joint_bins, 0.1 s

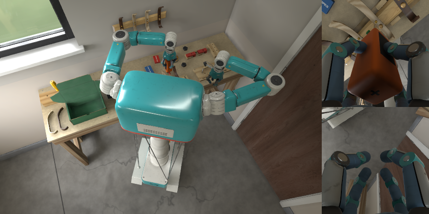R joints 64 79 -53 138 -83 92 -34, 308 -282 246, 0 0 -100, 29 -96 0, 24, tips 0 -18 123, 19 0 123, 0 19 123, -18 0 124. L joints 86 27 -69 97 -90 94 31, 399 21 235, -2 1 -100, 57 -82 -1, 35, tips 0 23 122, 24 0 122, 0 -25 122, -24 0 122. Torso joints 559. Base. Camera -546 -102 1363, 48 9 -88, 20 -98 1

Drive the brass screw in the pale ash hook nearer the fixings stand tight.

128 128 128 128 128 128 128 48 128 128 128 128 128 128 128 128 128 128 128 128 128 128 128 128 128 128 128 40 128 128 128 128 128 128 128 128 128 128 128 128 128 128 128 128
